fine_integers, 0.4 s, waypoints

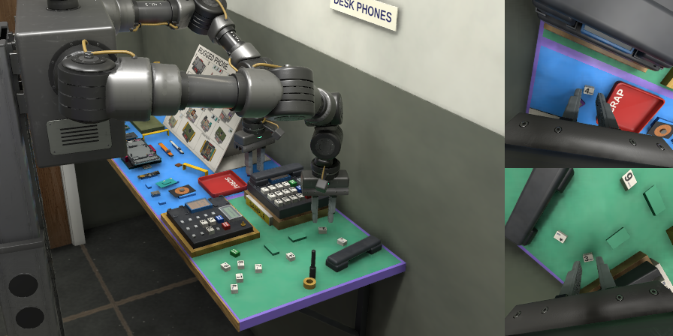R 598 -106 45, 0 0 -100, -96 26 0, 28. L 519 204 41, 0 0 -100, -94 -34 0, 28. Base. Camera 27 -1367 881, 26 85 -45, 96 -30 0
59792,-10605,4488,19051,-24936,-13,2775,51880,20439,4133,-25663,18041,-24,2758,0,0,0

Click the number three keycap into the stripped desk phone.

59853,-10629,1690,18963,-25020,5,2775,51848,20391,4159,-25661,18043,-25,2758,-3,0,2
